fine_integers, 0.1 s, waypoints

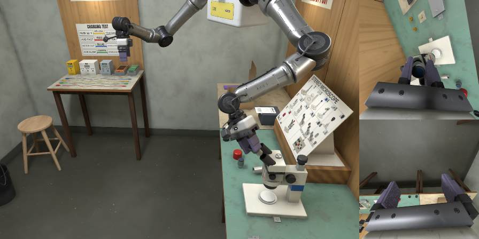R 541 -253 1204, 1 0 -100, -39 -92 -1, 94. L 329 610 1067, -23 58 -78, 27 -73 -62, 28. Base. Camera 836 1172 1587, -34 -80 -49, -91 41 -3
54126,-25327,120383,-30730,6168,-172,9400,32855,60996,106688,-24353,-4457,1644,2819,0,0,0

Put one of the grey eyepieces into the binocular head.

54178,-25316,120351,-30730,6167,-175,9400,32047,61396,105762,-24347,-4458,1649,128,0,-11,0
